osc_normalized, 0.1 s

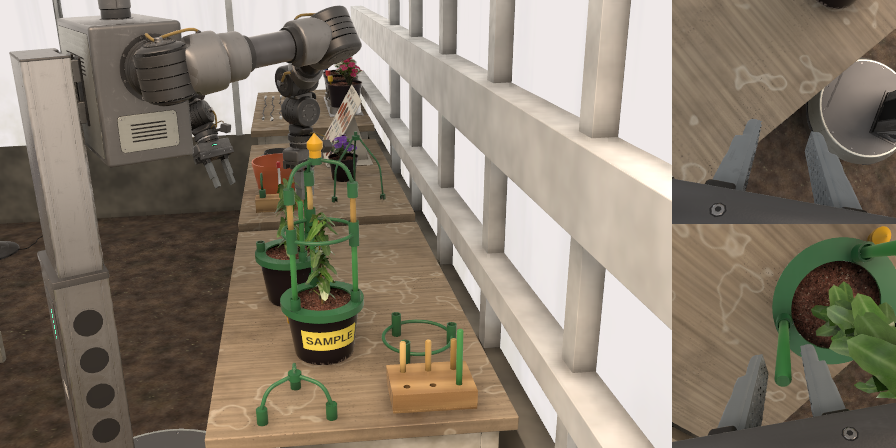R 460 -7 261, 0 0 -100, -87 -49 0, 30. L 369 341 221, 12 -49 -87, -97 -24 0, 40. Base. Camera -304 -1605 805, 44 83 -34, 88 -48 -4

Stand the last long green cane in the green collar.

[0.002, -0.009, 0.110, 0.000, 0.000, 0.000, 0.46, 0.000, 0.000, 0.000, 0.000, 0.000, 0.000, 0.28, 0.000, 0.000, 0.000]
